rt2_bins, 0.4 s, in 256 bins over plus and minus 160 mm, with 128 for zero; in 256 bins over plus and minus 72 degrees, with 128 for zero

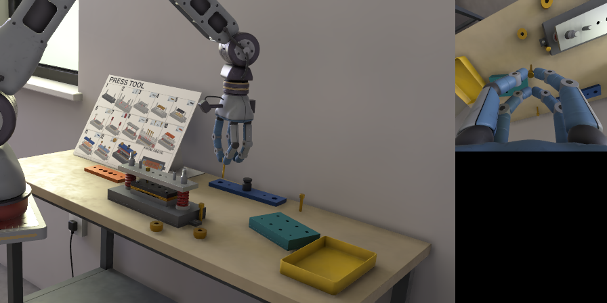R 811 -81 979, 1 0 -100, -6 100 -1, 6, tips 19 -11 147, 18 11 147, -18 7 146, -18 -5 146. Camera 214 -1160 1308, 46 85 -25, 89 -46 8

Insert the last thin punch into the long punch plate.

0 91 187 144 128 128 175 255 128 128 128 128 128 128 128 128 128 128 128 128
